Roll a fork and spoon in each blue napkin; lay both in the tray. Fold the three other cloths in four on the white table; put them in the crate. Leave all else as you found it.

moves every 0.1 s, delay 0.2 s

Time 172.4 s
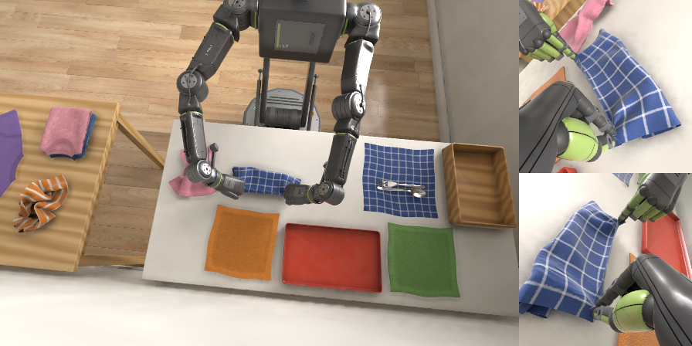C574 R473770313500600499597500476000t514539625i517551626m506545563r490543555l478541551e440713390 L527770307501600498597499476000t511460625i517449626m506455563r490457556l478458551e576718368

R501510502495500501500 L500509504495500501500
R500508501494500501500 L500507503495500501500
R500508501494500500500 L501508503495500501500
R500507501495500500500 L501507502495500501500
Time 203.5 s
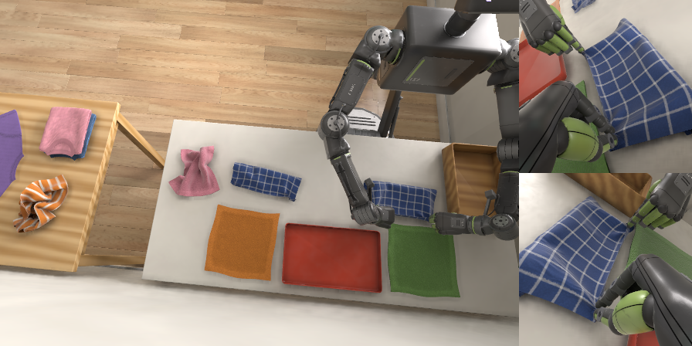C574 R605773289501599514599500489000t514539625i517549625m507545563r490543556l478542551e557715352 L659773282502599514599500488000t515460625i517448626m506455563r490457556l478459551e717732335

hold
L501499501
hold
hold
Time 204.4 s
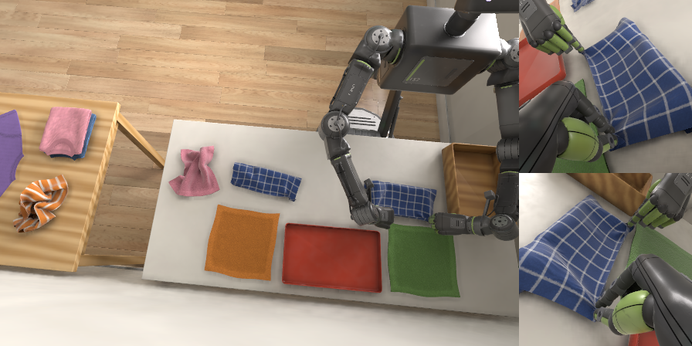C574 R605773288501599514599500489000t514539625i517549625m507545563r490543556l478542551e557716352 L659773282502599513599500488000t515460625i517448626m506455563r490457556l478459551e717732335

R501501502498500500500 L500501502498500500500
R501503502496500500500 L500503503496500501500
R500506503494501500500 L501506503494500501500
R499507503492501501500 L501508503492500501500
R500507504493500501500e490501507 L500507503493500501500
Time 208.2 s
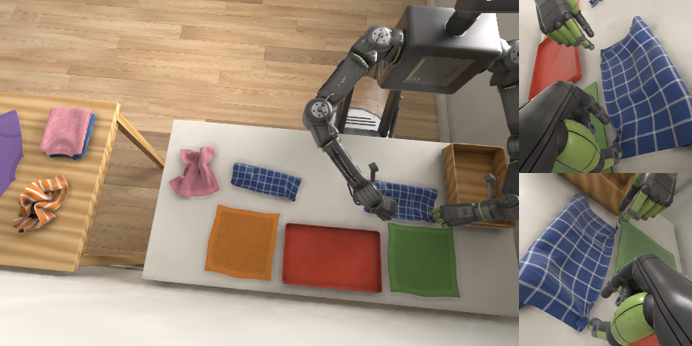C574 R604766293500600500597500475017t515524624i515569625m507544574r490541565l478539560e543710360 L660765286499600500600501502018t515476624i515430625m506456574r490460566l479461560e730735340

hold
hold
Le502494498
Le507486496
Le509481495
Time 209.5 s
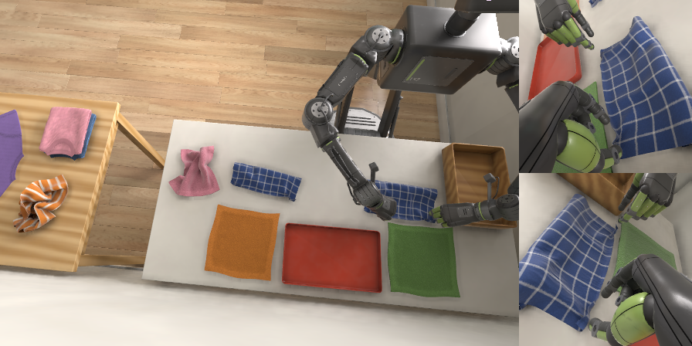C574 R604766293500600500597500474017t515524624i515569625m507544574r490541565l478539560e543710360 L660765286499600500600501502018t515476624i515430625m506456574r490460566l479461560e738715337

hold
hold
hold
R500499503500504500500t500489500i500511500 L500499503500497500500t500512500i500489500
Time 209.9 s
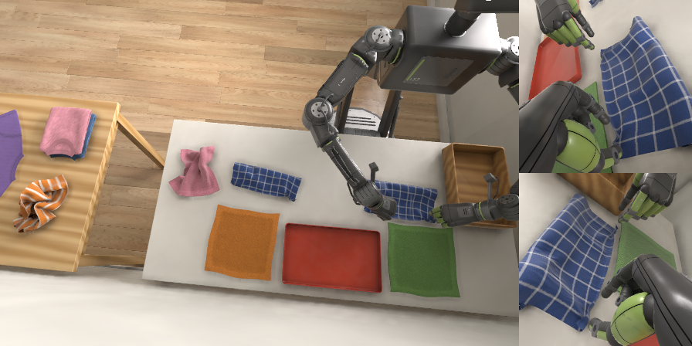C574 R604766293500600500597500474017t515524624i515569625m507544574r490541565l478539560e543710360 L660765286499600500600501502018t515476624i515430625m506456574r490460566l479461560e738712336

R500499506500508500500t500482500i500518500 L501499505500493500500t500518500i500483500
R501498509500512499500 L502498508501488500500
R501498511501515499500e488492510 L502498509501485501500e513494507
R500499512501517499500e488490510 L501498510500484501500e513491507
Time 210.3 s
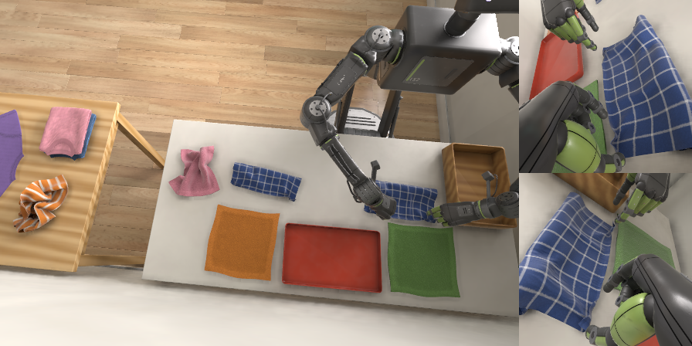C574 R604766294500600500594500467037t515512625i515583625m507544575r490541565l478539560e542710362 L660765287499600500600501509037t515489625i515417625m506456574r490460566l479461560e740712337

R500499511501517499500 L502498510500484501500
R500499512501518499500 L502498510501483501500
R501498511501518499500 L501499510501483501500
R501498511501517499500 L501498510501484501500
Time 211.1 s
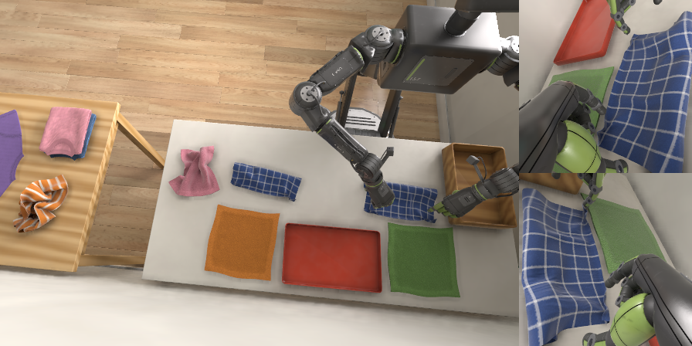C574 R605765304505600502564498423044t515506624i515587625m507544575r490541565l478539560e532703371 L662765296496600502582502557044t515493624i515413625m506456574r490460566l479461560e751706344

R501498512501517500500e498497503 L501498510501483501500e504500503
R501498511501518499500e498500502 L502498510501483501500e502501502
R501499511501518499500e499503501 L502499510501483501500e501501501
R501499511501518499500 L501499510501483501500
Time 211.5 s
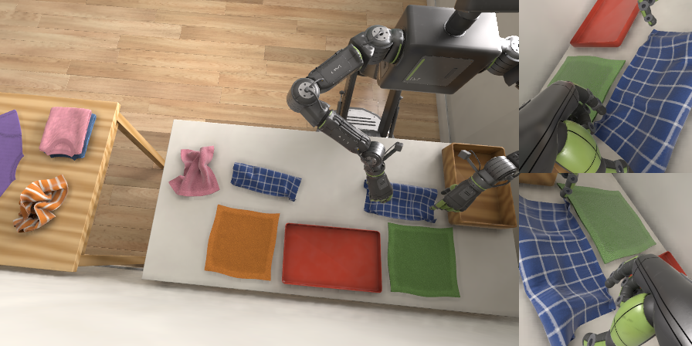C574 R605765308506600501545499411044t515506624i515587625m507544575r490541565l478539560e531702373 L663765299494600502568502574044t515493624i515413625m506456574r490460566l479461560e752705345

R501500511501517499500 L501499509501484501500
R501500510501517499500 L501499509501484501500
R501501509501517499500 L501501508501483501500
R501505511501518500500 L501505510501483501500
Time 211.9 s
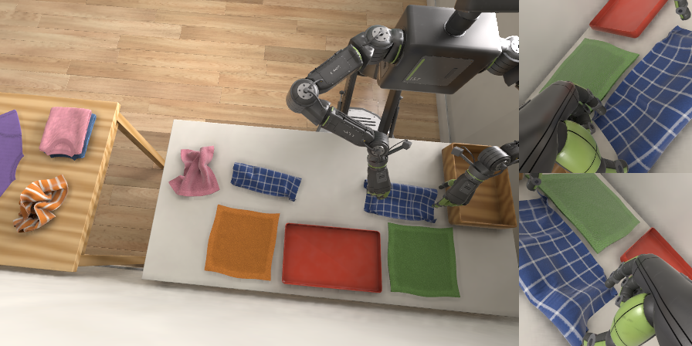C574 R606765312508600501520499402044t515506624i515587625m507544575r490541565l478539560e531704373 L663765302493600502548502588044t515493624i515413625m506456574r490460566l479461560e753706345

R502509511500517500500 L501508512501484500500
R502513510500516500500 L500513510500485500500
R502516508500514500500e511511490 L499517508500487500500
R501517504500508500500e508508493 L500518505500493500500
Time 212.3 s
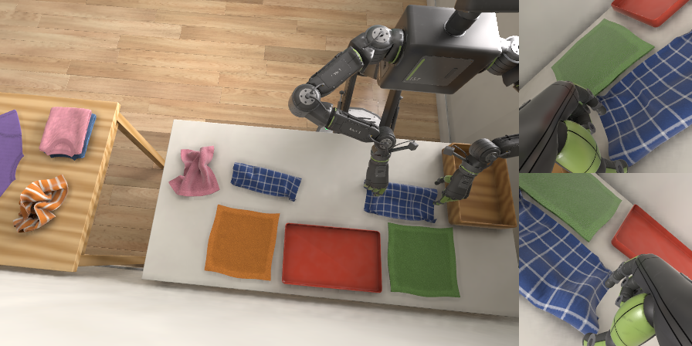C574 R606768316509600499495499400044t515506624i515587625m507544575r490541565l478539560e533707371 L664768307491600501525501597044t515493624i515413625m506456574r490460566l479461560e751709344

R501516502 L500515503
R500509501 L500509501
R500502501
hold
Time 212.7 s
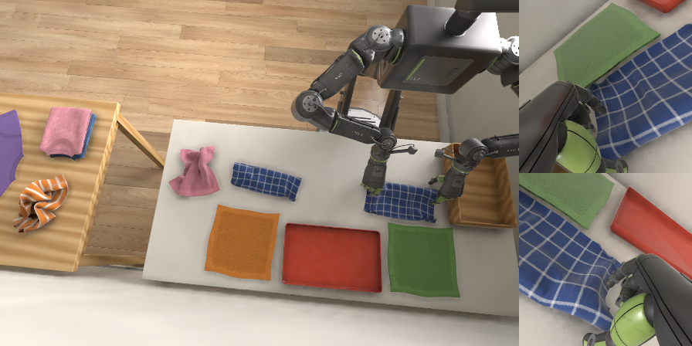C574 R607775317509600498485499401044t515506624i515587625m507544575r490541565l478539560e535712368 L664775308491600500516501599044t515493624i515413625m506456574r490460566l479461560e748715343

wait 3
L501500500
R500499500
hold
hold
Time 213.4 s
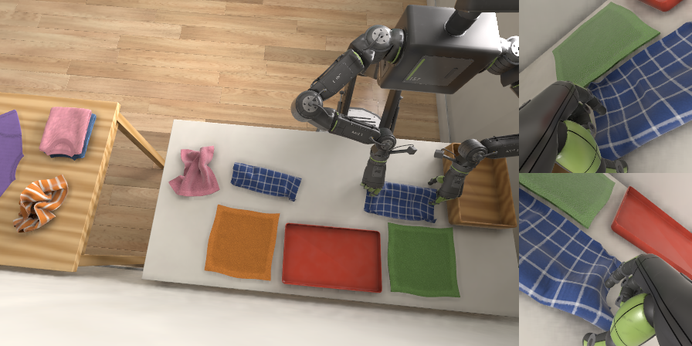C574 R607775317509600498485499401044t515506624i515587625m507544575r490541565l478539560e535712368 L664775308491600500516501599044t515493624i515413625m506456574r490460566l479461560e748715343

hold
R501502501 L499501501500499500500
R503506501500501501500 L499505501
R503508501 L499507501500499500500
R502507500 L499507501
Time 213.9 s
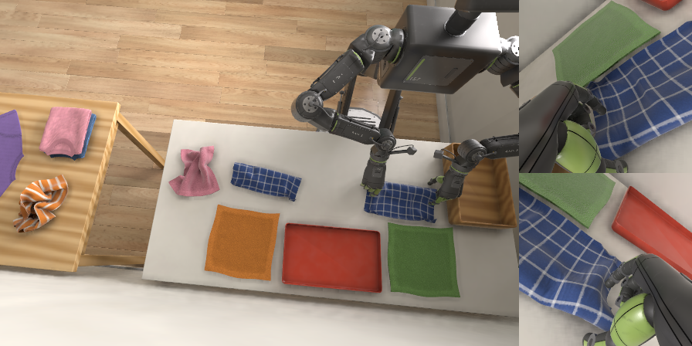C574 R607777317508600498484500401044t515506624i515587625m507544575r490541565l478539560e536712368 L664777308491600500515501599044t515493624i515413625m506456574r490460566l479461560e748716343

R500505500 L499505501
R500503501 L499503501
R500502502 L500502501
L500502500
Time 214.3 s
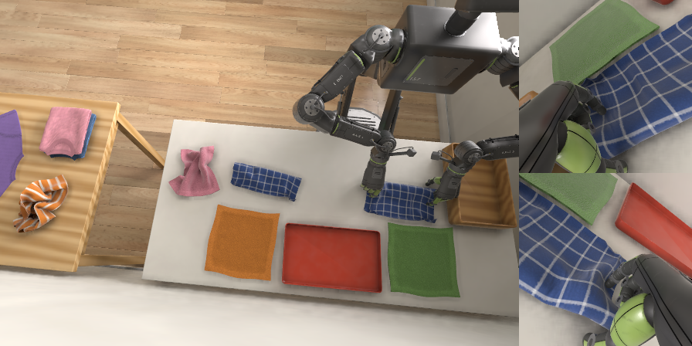C574 R608779317508600498484499401044t515506624i515587625m507544575r490541565l478539560e537714367 L663779308491600501515501599044t515493624i515413625m506456574r490460566l479461560e747717343

hold
hold
hold
R500501501
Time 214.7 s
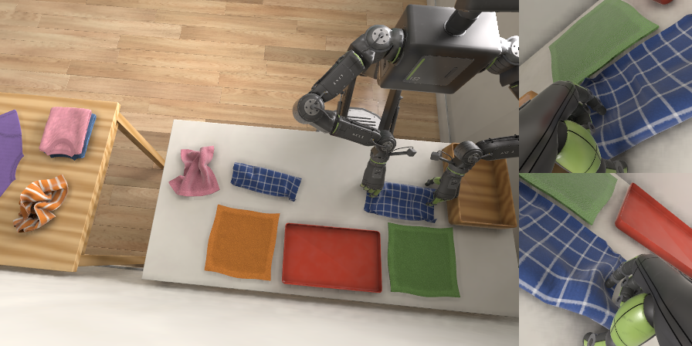C574 R608779317508600498484499401044t515507624i515588625m507544575r490541565l478539560e537714367 L663779308491600501515501599044t515494624i515413625m506456574r490460566l479461560e747718343

Ri501500501
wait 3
Lt501499500
Rt500504500i500498500 Lt501493500i500506500
R500502501502499499500i500498499 Lt500493500
R500501501t500504500 L500501501500501500500i500506500
Rt500504500i500496500 Li500506500
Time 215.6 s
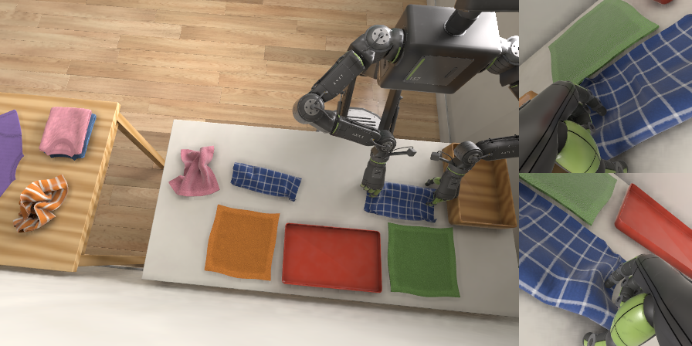C574 R608779316508600498484499401042t515508624i515587626m507544575r490541565l478539560e537714367 L663779308491600501515500599042t515493624i515417625m506456574r490460566l479461560e747717343

Rt500504500i500494500
R500501502 Lt501495500i500505500
Rt500503500i501494500 Li500505500
Rt499503500i500494500 Li500505500
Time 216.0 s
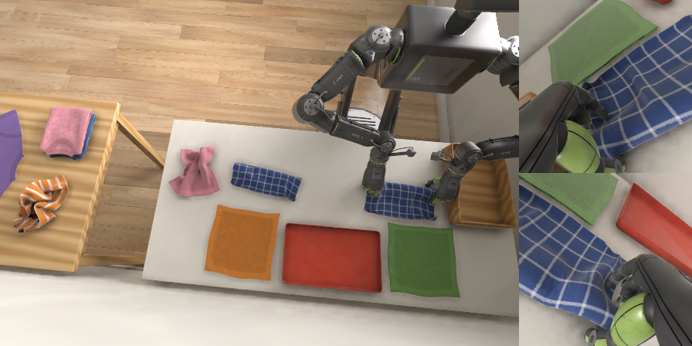C574 R608779316509600498485500401037t515512624i515584625m507544575r490541565l478539560e537714367 L663779307491600501516500599036t515490624i515421625m506456574r490460566l479461560e747717343

Rt500503500 Lt500495500i500504500
Rt500503500i500495500 Lt500495500i500504500
Rt500503500i500495500 Lt500495500i500504500
Rt500504500 Lt500495500i500504500
Rt500504500i500495500 Lt500495500i500504500
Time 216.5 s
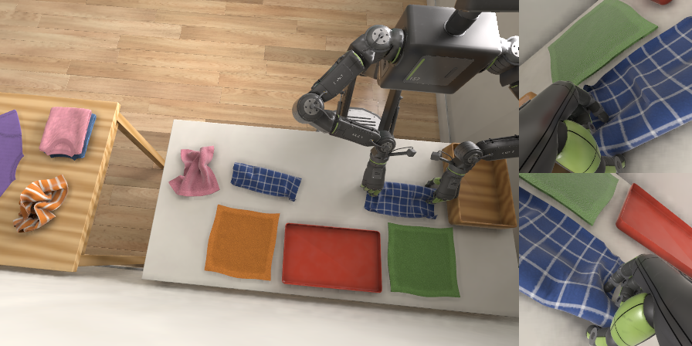C574 R608779316509600498485500401031t515516624i515579625m507544575r490541565l478539560e537714367 L663779308491600501516500599031t515487624i515426625m506456574r490460566l479461560e747717343

Rt500504500 Lt500495500i500505500
Rt500504500i500495500 Lt500500501
Rt500504500 Lt500494499i500506499
Rt500504500i500496500 Lt501480496i502517495m500500498r500500498l500499498
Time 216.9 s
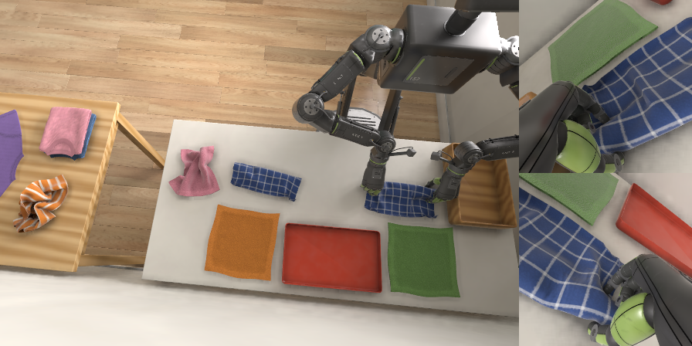C574 R608779316509600498485500401025t515520624i515576625m507544575r490541565l478539560e537714367 L663779308491600501516500599025t515483624i515430625m506456574r490460566l479461560e747717343

R500502502t500504500i501496500 Lt502468491i504527490m500500497r500500497l501500497
Rt500504500i501496500 Lt503469490i504526489m500500497l501500497
Rt500505500i500496500 Lt502480493i503517493m500500497r500500497l501500497
Rt500505500i500496500 L500500501t502481493i502516493m500500497r500500497
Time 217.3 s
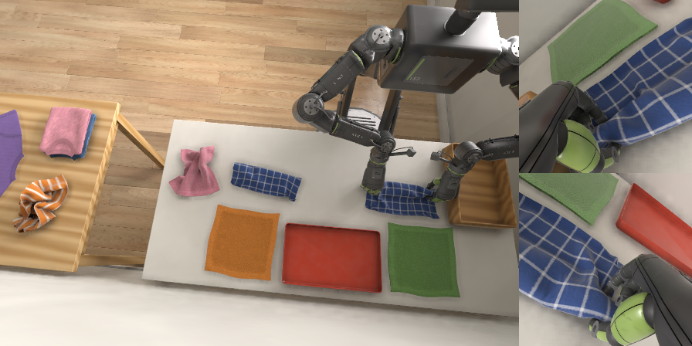C574 R608779316509600498485500401019t515524625i515573625m507544575r490541565l478539560e537714367 L663780308491600501516500599000t516466621i517447621m506456572r490460564l479461558e747718343

Rt500505500i500496500 L500501501t501480492i501517492m500500497r500500497l500500498
R499501502t500505500i500496500 Lt502478491i502520490m500500497r500500497l500500498
Rt500505500i500501500 L500502501t502477491i502521490m500500497l500500498
Rt500505499 Lt502477490i503522489m500500497r500499497l500499498
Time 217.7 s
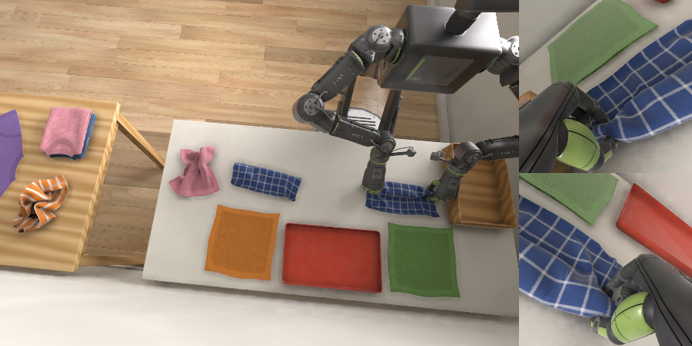C574 R608779316509600498485500401012t515529625i515569625m507544575r490541565l478539560e537714367 L663780308491600501516500599000t516463622i519449622m506456568r490460561l479461555e747718343

R500502502t500505499 Lt503475489i504523488m500500497
Rt500505500 Lt503474489i504524488l500499499
Lm500499498r499499499l500499499
Rt500503500 Lt503473488i505524487
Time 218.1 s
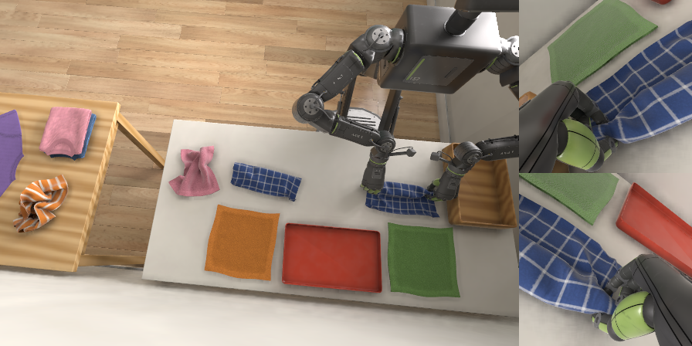C574 R608779317509600499485500401005t515536624i515569625m507544575r490541565l478539560e537714368 L663780307491600501516501599000t516464622i517449623m506456564r491459557l479460552e747718343

Rt500505500 Lt503472487i505525486l500499499
Lr500499499
Rt500505500
Rt500507499 Lt503471487r500499499
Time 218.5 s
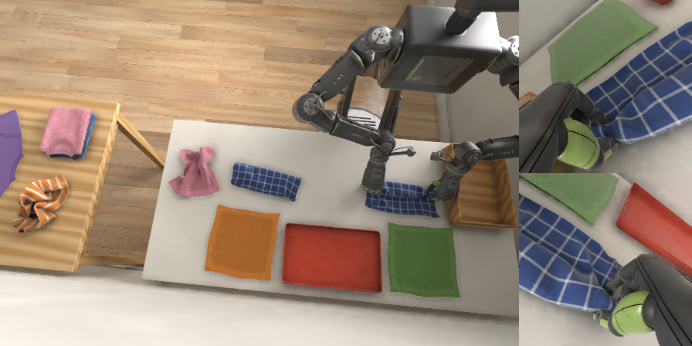C574 R608779317509600499485500401003t515538625i515570625m507544575r490541565l478539560e537714368 L663780307491600501516501599000t516464623i517450623m506455563r490458557l478459551e747718343

Rt500507499
Rt500507499
Rt500507497i500495499m500500499l501500499 Li505526486
Rt501518492i502483496m500500497r500500498l501500497
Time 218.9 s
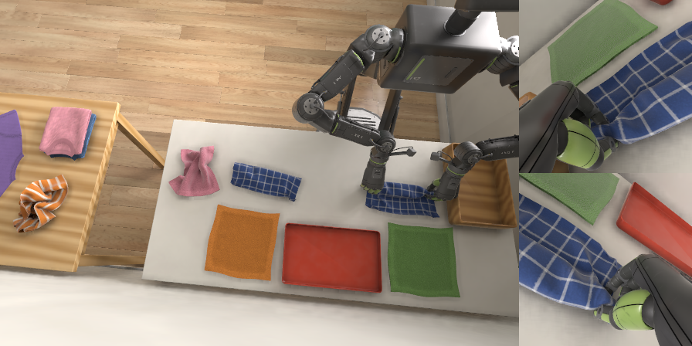C574 R608779317509600499485500401000t515543625i515570625m507544575r490541565l478539560e537714367 L663780307491600501516501599000t516464623i517450623m506455563r490457556l478458551e747718343

Rt503530486i504470490r500500497
Rt503527486i505472489m500500497l501500497 Lt503470486i505526485
Rm500500497r500500497l501500497
Rm500500497r500500497
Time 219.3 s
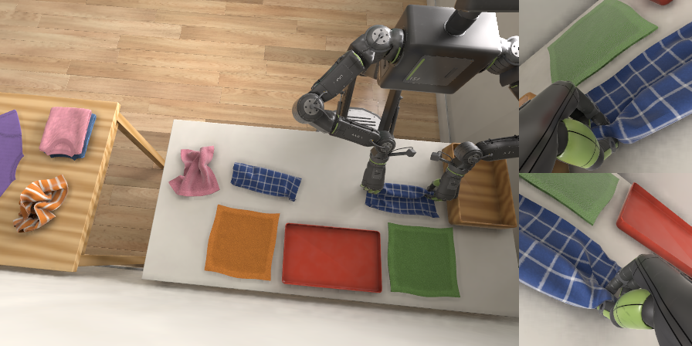C574 R608779316509600499485500401000t515550623i515565624m507544572r490541563l479539557e537714367 L663780307491600501516501599000t515465623i517450624m506455563r490457556l478458551e747718343

Rm500500497l500500498
Rm500500497r500501497l500500498
Rm500500497l500501498
R499500501m500500497r500501497l500501498 L501502502
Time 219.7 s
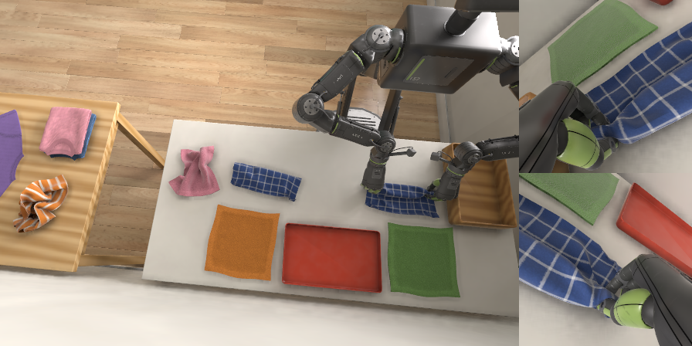C574 R608779317509600499485500401000t515551623i515565625m507544568r490540560l479539555e537714367 L663780307491600501516501599000t515465623i517450624m506455563r490457556l478458551e747718343

R499498501m500500497 L501500503
R499495501m500500497r500501498l500501499 L501497502500499499500
R500492501l500501499 L501494502
R500490500m500501498r500501499 L501491502i505526485
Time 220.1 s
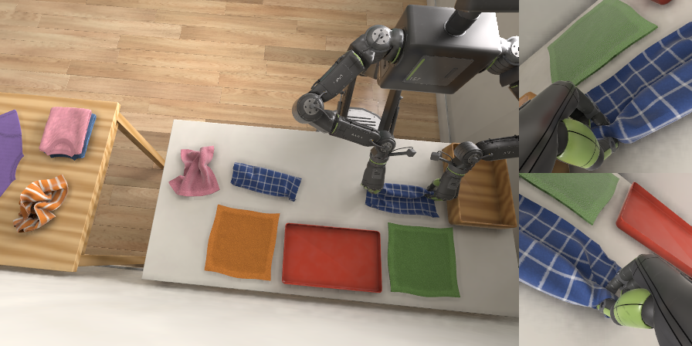C574 R608778317509600499485501401000t515551623i515565625m507545565r490542557l478540552e536713368 L663779308491600501515500599000t515465623i517450624m506455563r490457556l478458551e747717343

R500490500r500501499l500501499 L501490501
R500490500 L500489501
R500490500500499501500 L500489501
R500491500 L500490501500499500500
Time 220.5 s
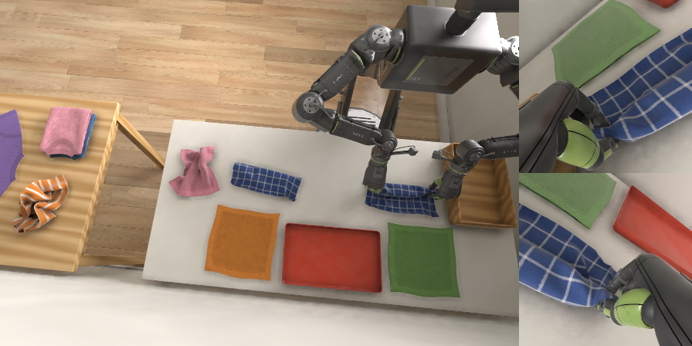C574 R608775316509600499485501401000t515551623i515565625m507546563r490543556l478541551e536712368 L663776308492600501515500599000t515465623i517451624m506455563r490457556l478458551e747716343

R500491500 L501490501
R500491500 L500490501
R499490500 L500490501501500499500
R500492500 L500492501
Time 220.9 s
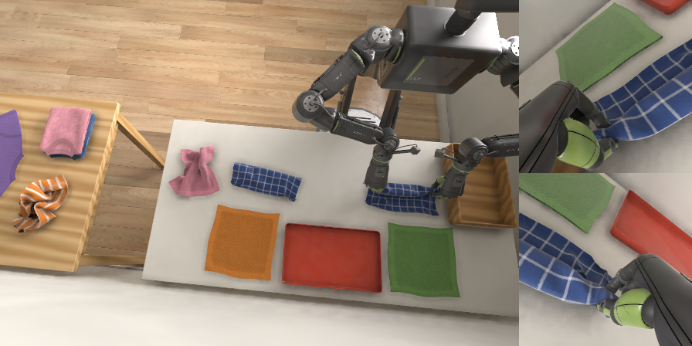C574 R607772316508600499486501401000t515551623i515565625m507546563r490543556l478542551e536710367 L663772308492600501514500599000t515465623i517451624m506455563r490457556l478458551e747715342

R500494500 L500493501
R500496501
hold
hold
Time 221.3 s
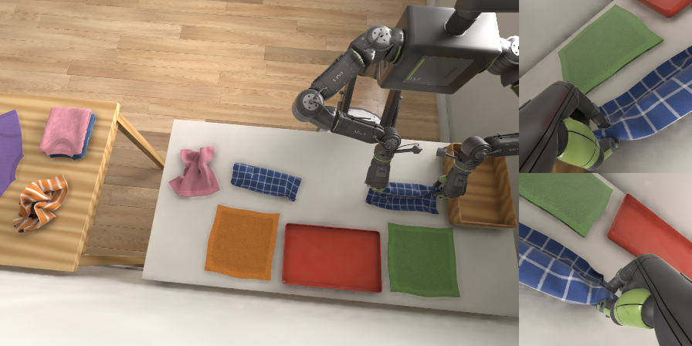C574 R607769316508600499486501401000t515551623i515565625m507546563r490543556l478542551e536709368 L663769308493600502514499599000t515465623i517451624m506455563r490457556l478458551e747713342

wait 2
R500496500 L501495500
R500492499500499500500 L500491499500499500500
R500487498 L500487498501499500500
R499485497501500499500e500489499 L500485498e499489498
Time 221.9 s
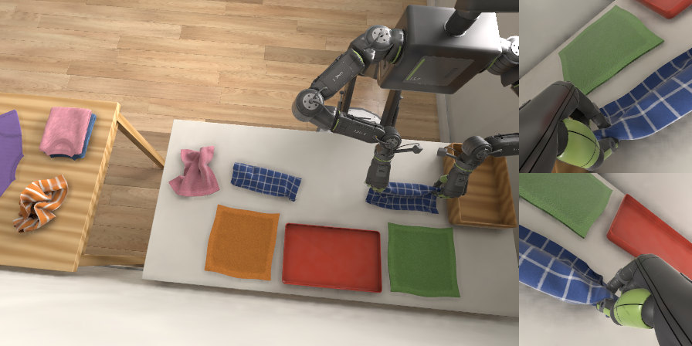C574 R607768316508600500486501401000t516551623i515565625m507546563r490543556l478542551e536709368 L663768308493600502514499599000t515465623i517451624m506455563r490457556l478458551e747713342

R499484497502500499500 L500483497501500501500
R499483497 L500483498
R500483497501499500500 L501483498501499500500
R500483496501499500500 L500483498502499500500
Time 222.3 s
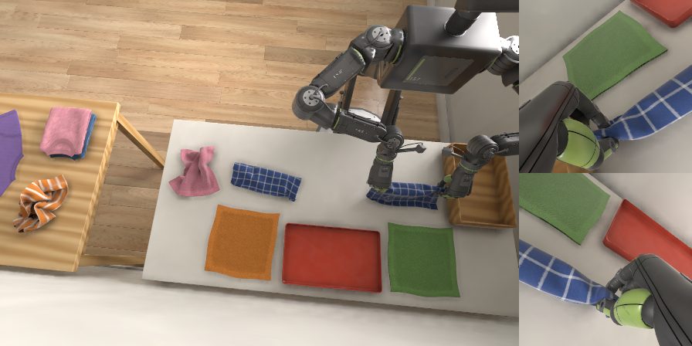C574 R607761314509600501487503401000t516551623i515565625m507546563r490543556l478542551e535704368 L663761307492600503513498599000t515465623i517451624m506455563r490457556l478458551e747708341

R499484497502499500500 L500483497
R499484497 L500483497501500500500i505526485
R499484497501500500500 L500483498501500500500
R500484497501500500500 L500483498502499500500t503469486
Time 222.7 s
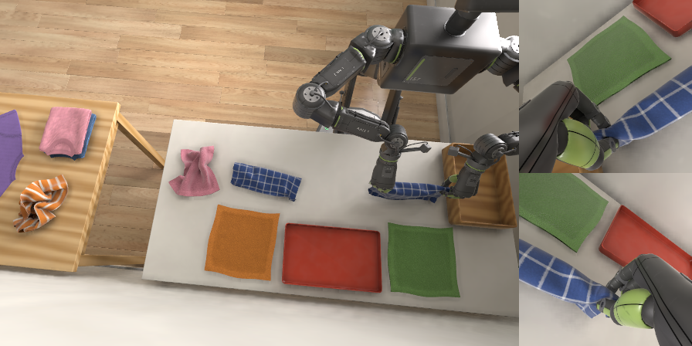C574 R607755312509600504488505401000t516551623i515565625m507546563r490543556l478542551e535701368 L663755305492600506512495599000t515465623i517451624m506455563r490457556l478458551e747705341

R500486498 L500486498
R500490499501499500500 L500490499i505527485
hold
R500498500 Lt504468486
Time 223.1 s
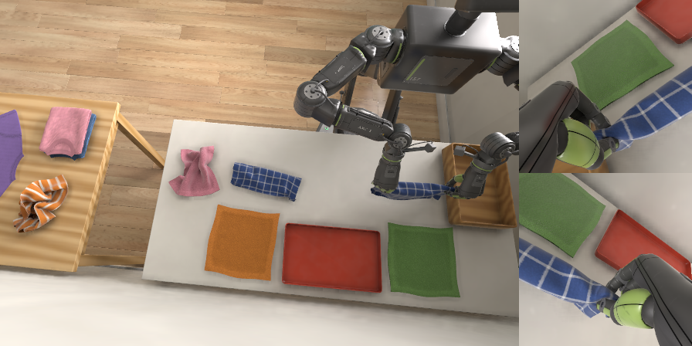C574 R607750311509599505488506401000t516551623i515565625m507546563r490543556l478542551e536698367 L663749304492599507512494599000t515465624i517451624m506455563r490457556l478458551e746703340

Lt504467485i506527484
R500499501
Li506528484
L500498501
